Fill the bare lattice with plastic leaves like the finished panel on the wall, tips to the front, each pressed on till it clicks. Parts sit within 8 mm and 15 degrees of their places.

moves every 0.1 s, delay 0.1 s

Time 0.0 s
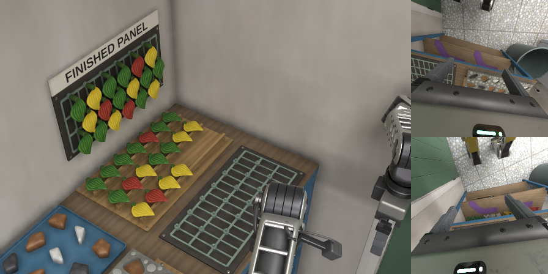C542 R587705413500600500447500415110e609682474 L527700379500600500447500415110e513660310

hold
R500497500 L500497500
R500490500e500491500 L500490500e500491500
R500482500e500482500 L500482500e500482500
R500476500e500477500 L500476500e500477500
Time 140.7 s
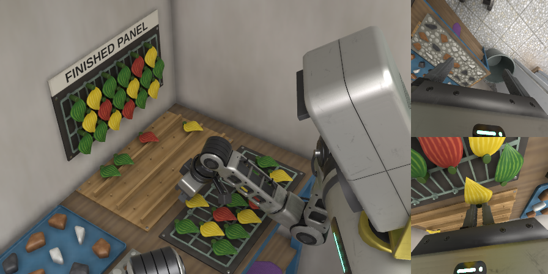C542 R485747470465591522441497419012e562738442 L483685339500600500504500400110e510645274

R500508499
R500503500
hold
hold
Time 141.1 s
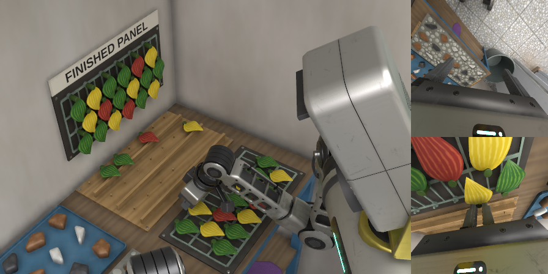C542 R485750469465591522441497419012e564738441 L483685339500600500504500400110e510645274

R500501500
R500502500
R500505500
R500506500
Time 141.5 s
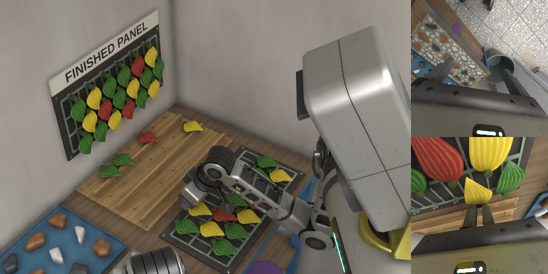C542 R485751469465591522441497419012e564738441 L483685339500600500504500400110e510645274

R500504500
R500502500
hold
hold
R500505500500500500492
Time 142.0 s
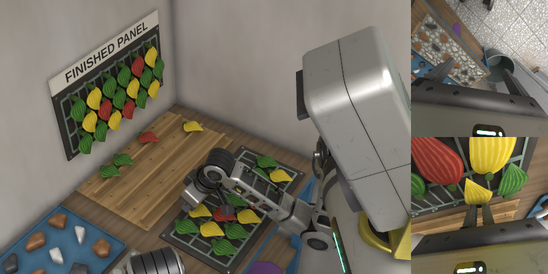C542 R485752469465591522441497419012e565739440 L483685339500600500504500400110e510645274

R500509500
R500511500
R500511501
R500506501
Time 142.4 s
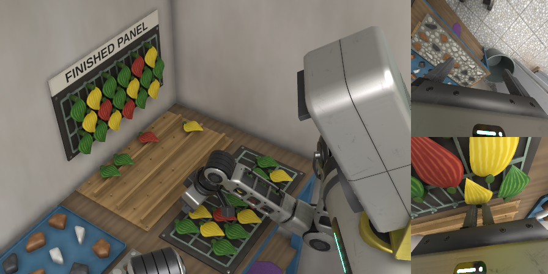C542 R485753469464590523441497419012e566738440 L483685339500600500504500400110e510645274

R500500501
R500498501
hold
hold
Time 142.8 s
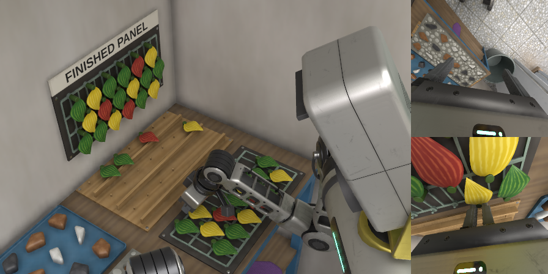C542 R485753469465591522442497419012e565739440 L483685339500600500504500400110e510645274

hold
R500498501500500501512
hold
hold
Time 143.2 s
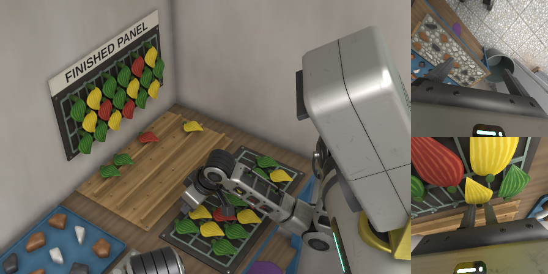C542 R485753470464591522442497419024e565739440 L483685339500600500504500400110e510645274

hold
R499499500
R497494502
R493487505
R484480512
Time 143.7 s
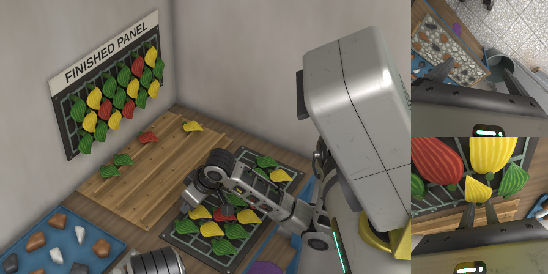C542 R485751470464591522442496419024e563738442 L483685339500600500504500400110e510645274

R475477520501500501500
R468483528503500503500
R464492534504500505500
R462498537504500505500
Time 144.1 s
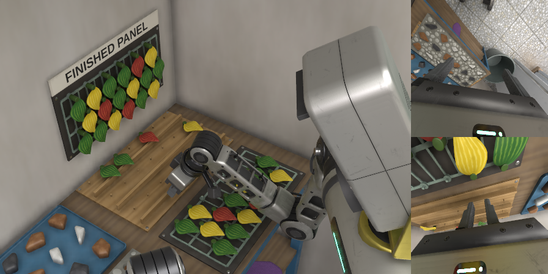C542 R473743480462589524442497419024e549735450 L483685339500600500504500400110e510645274

R461500538505499505500
R461500538505499506500
R461500537505500506500
R462501536504500505500
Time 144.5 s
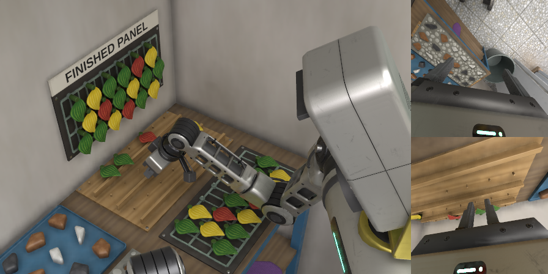C542 R457743496455584530442498418024e539730457 L483685339500600500504500400110e510645274

R465501534505499505500
R470500529505499506500
R476500523505499506500
R482500516505499505500
